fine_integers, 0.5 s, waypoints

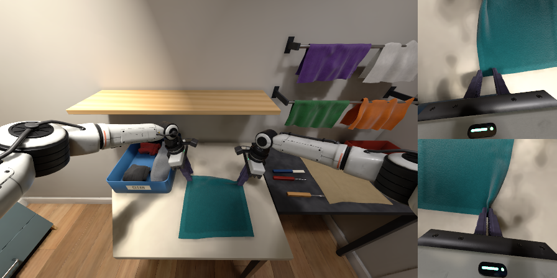R 544 -147 25, 1 22 -98, 100 -2 0, 6. L 570 89 42, 0 -22 -97, -100 2 0, 31. Base. Head 0 38. Camera 156 0 577, 79 0 -61, 0 -100 0
54407,-14691,2493,-21266,-20817,-2400,590,57044,8905,4171,20822,-21225,2420,3079,0,0,0,-20,6590

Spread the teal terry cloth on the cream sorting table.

54274,-14690,2390,-21174,-20905,-2390,641,57045,8905,4169,20823,-21226,2419,3079,0,0,0,-25,6590
